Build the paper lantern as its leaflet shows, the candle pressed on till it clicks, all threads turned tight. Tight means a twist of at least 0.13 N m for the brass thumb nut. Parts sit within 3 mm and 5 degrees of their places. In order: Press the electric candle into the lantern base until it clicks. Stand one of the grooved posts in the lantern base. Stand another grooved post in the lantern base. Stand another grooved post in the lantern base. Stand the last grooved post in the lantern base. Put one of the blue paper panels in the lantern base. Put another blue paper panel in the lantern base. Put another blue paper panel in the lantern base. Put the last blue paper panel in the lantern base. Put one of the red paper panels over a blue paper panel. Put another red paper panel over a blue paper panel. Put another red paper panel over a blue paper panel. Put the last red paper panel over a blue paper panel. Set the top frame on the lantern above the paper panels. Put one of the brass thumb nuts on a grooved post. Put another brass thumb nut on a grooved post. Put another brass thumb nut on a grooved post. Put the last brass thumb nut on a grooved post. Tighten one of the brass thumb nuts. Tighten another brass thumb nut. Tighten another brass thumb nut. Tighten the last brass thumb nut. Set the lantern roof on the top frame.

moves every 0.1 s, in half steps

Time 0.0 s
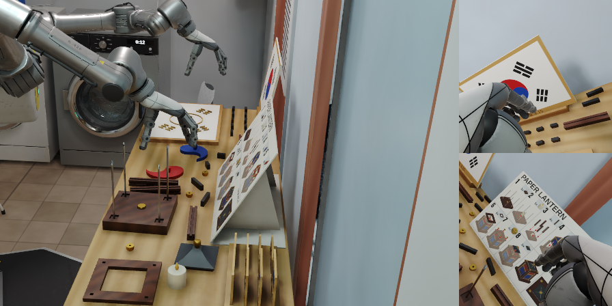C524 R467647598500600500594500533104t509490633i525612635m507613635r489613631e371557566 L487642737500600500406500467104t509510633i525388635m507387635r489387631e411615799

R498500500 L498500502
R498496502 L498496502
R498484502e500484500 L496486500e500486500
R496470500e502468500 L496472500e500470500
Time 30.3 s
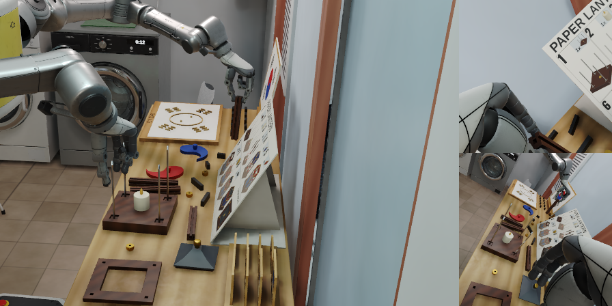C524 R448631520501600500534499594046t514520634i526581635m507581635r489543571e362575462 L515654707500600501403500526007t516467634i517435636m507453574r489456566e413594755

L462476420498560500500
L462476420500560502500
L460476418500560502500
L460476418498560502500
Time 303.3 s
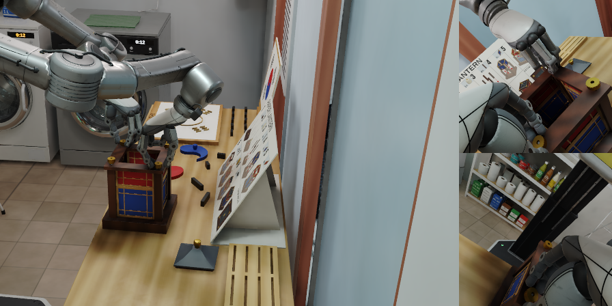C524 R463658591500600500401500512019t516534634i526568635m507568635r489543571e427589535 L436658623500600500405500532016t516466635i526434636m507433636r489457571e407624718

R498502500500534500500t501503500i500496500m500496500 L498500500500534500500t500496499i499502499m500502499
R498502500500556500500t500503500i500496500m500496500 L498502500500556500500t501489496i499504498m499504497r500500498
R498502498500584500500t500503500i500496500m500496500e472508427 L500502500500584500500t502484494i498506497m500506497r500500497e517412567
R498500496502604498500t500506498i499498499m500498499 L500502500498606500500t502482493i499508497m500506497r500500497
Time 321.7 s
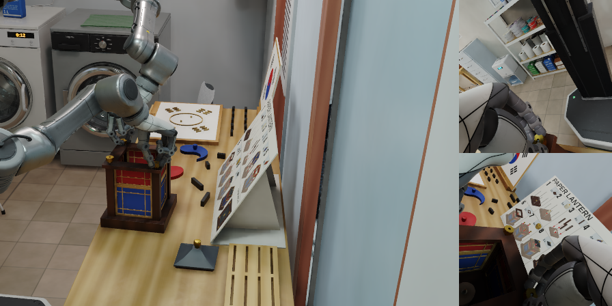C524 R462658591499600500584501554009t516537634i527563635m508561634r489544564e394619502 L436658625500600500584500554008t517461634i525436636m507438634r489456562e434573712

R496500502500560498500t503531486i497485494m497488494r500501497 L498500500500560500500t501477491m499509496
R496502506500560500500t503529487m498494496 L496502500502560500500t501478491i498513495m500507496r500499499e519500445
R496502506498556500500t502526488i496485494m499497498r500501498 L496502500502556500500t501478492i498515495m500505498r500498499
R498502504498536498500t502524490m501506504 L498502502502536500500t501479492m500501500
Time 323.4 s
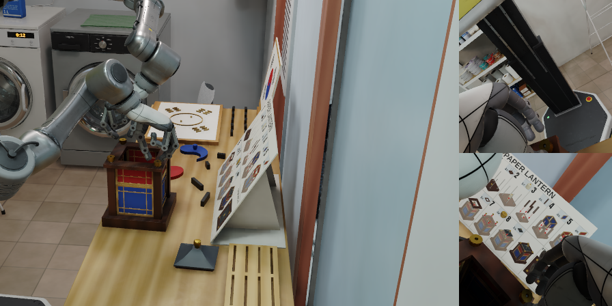C524 R461654593500600500599500514021t516532633i527573635m507565632r489545563e394628514 L435654625500600500599500514023t515468634i525428635m506432634r489455563e438571702

R486472501500460500500i499499500m500506503r500499506 L468454504500460500500m501496501r500502507
R482484501500448500500i499498500r500499505 L460462506500448500500i500501500e479468563
R478494501500444500500r500498504 L460468504498442500500m500502500r500500503e475466561
R478498501502442502500r500499503 L468476504498440502500e473468559
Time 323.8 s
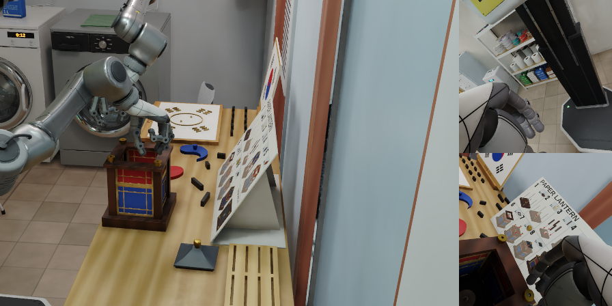C524 R457650593501600499585500552026t515530634i526572636m507572635r489544570e395621505 L427644626501600500584499554026t515471634i525428635m507428635r489457570e434564714

R478500501502442502500 L480480503498440502500r500500501e473474555
R478500501500440500500 L494486500500440500500
R478500503500440500500 L506492500500440500500
R478500501502442502500 L518498499498440500500
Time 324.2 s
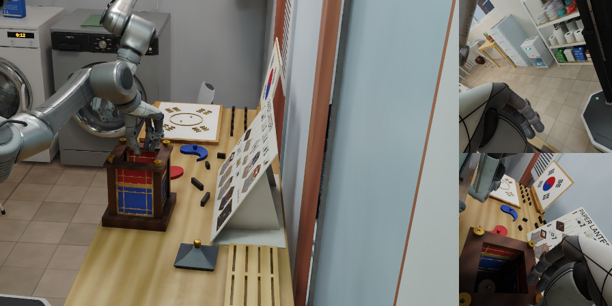C524 R453650594501600499558500581026t515530634i526572636m507572635r489544571e396611497 L426641626500600501557499582026t515471634i525428635m507428635r489457571e428559724

R480498501502442502500 L526500499498440500500
R480498501500442502500 L528502497498440500500
R478500501500442502500 L530502497498440498500
R478500503500440502500 L528502497498442498500
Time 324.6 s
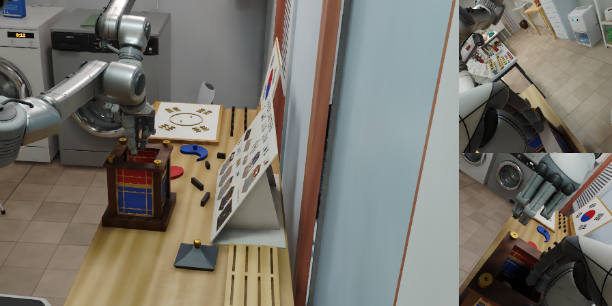C524 R448649594501600499512501599026t515530634i526572636m507572635r489544571e400601495 L434641625500600501510499600026t515471634i525428635m507428635r489457571e424560730

R478500503500440502500 L528502497498442498500
R478500503500442502500 L530504499498440498500
R478500503500442502500 L532504496498438498500
R478498503500440502500 L538508496500440498500
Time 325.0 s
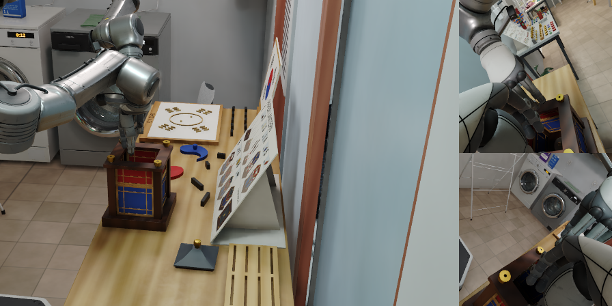C524 R444649595501600500468501595026t515530634i526572636m507572635r489544571e406595498 L441641625499600500465500594026t515471634i525428635m507428635r489457571e420573734

R478498501500440502500 L546512494500440498500
R480500501500440502500 L556518493500440498500
R480500503500442502500 L564524493500440496500
R478500503498442502500 L572528493500440496500e514552459
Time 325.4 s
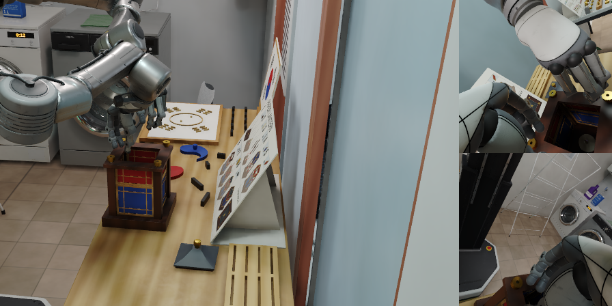C524 R440649595500600500434500575026t515530634i526572636m507572635r489544571e412594505 L452644624499600500432500573026t515471634i525428635m507428635r489457571e421586730

R478500503498440500500 L574530490500444498500
R478500503500440500500 L554536493500460498500
R476500503498442502500 L530538497500478498500
R476500503498442502500 L512524499502490498500
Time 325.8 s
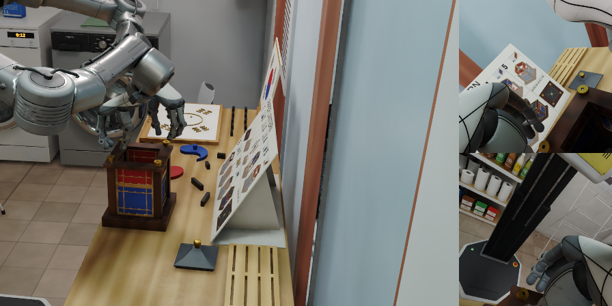C524 R435649595500600500406500534026t515530634i526572636m507572635r489544571e418592514 L464652623499600500413499549026t515471634i525428635m507428635r489457571e423594723

R478502503498444500500
R484516503498460500500 L498502498
R490526500498476500500 L498502498500500498500
R494518500500488500500
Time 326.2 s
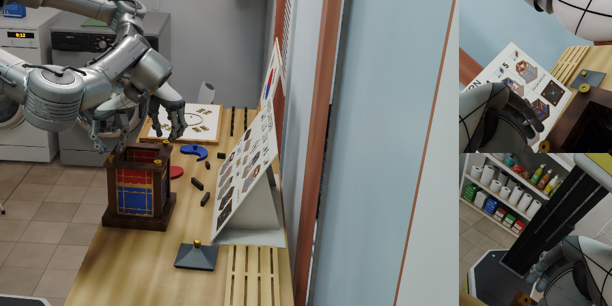C524 R432651596500600500400500510026t515530634i526572636m507572635r489544571e421593521 L465652623500600500412500548026t515471634i525428635m507428635r489457571e423595722

R496508500
hold
hold
R500510502 L496510502
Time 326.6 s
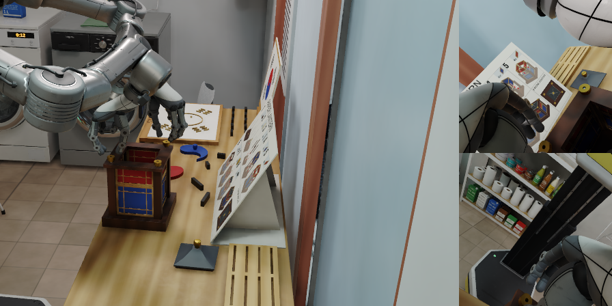C524 R432652596500600500400500508026t515530634i526572636m507572635r489544571e421594521 L465652623500600500412500548026t515471634i525428635m507428635r489457571e423595722

R502518502 L496518504
R500522502 L498522504
R498520500 L498522502
R498514498 L498514500
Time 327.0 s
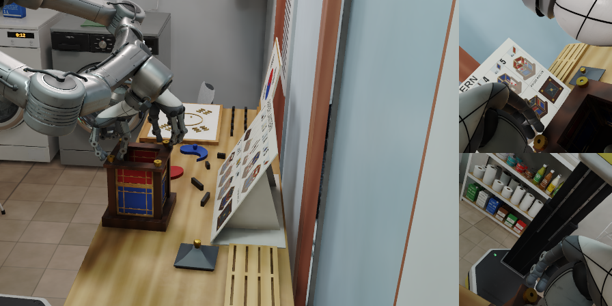C524 R433656596500600500400500508026t515530634i526572636m507572635r489544571e420596522 L465656623500600500412500548026t515471634i525428635m507428635r489457571e422598722

hold
hold
R498500500
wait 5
L498500498e494516498
